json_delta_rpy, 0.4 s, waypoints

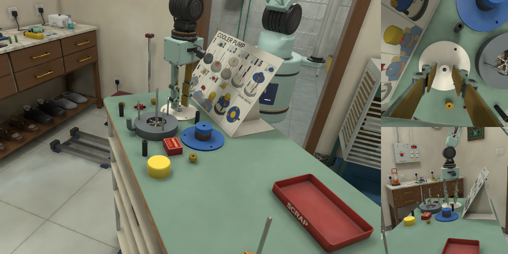R 606 -273 44, 0 0 -100, 93 -38 0, 42. Camera 1507 66 499, -82 -26 -50, -35 93 8

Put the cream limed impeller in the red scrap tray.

{"arm": {"position": {"x": 22.3, "y": -2.0, "z": 90.0}, "rotation": {"roll": -0.2, "pitch": -0.2, "yaw": 0.0}, "grip": 0.14}}
